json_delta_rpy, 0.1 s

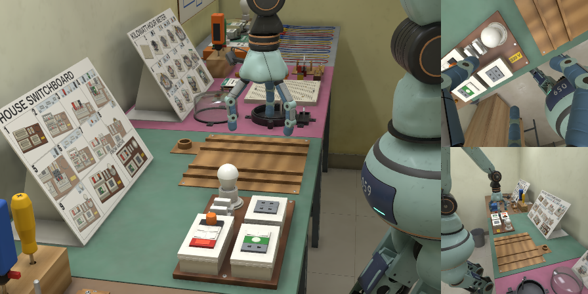R 299 -49 194, 1 0 -100, -100 -3 -1, 110, tips 0 -63 147, 54 32 147, -54 32 147. Base. Camera 613 1020 611, -19 -90 -39, -98 22 -3

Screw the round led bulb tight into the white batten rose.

{"arm": {"position": {"x": -4.2, "y": 0.9, "z": 1.0}, "grip": 0.78}}
